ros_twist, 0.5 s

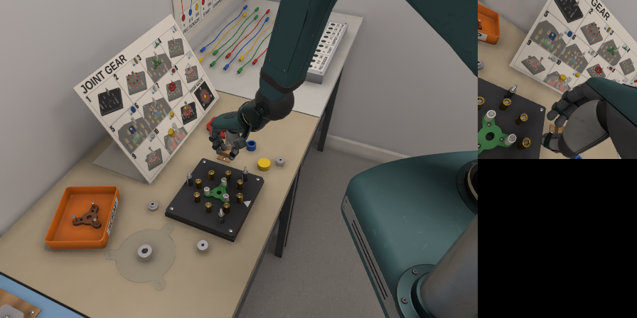R 449 336 113, 1 2 -100, 79 62 2, 19, tips 15 30 124, 24 64 125, 6 64 125. Base. Camera -177 401 733, 69 -11 -72, -15 -99 1

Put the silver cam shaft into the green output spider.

twist: {linear: {x: 0.175, y: -0.029, z: -0.010}, angular: {x: -0.04, y: 0.01, z: -0.19}}
gripper: {position: 0.020}
thumb: {thumb_x: 0.000, thumb_y: 0.000, thumb_z: 0.000}
index: {index_x: 0.000, index_y: 0.000, index_z: 0.000}
middle: {middle_x: 0.000, middle_y: 0.000, middle_z: 0.000}
cmd_vel: {linear: {x: 0.000, y: 0.000}, angular: {z: 0.000}}
